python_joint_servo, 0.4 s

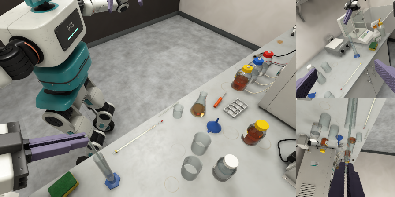R joints 92 116 -74 102 -40 72 125, 372 -464 366, 64 57 -52, -67 74 0, 6. L joints 63 54 -15 119 -57 80 -28, 359 112 466, 12 -89 -43, -97 -1 -23, 128. Torso joints 361. Camera 573 -636 747, -11 65 -75, 99 14 -2
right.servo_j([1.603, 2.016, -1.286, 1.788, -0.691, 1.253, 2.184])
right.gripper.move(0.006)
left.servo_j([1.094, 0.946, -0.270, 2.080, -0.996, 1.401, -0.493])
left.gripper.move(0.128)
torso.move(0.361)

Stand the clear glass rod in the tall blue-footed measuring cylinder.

right.servo_j([1.588, 2.057, -1.449, 1.826, -0.668, 1.145, 2.040])
right.gripper.move(0.000)
left.servo_j([1.107, 0.942, -0.274, 2.073, -0.995, 1.405, -0.487])
torso.move(0.359)
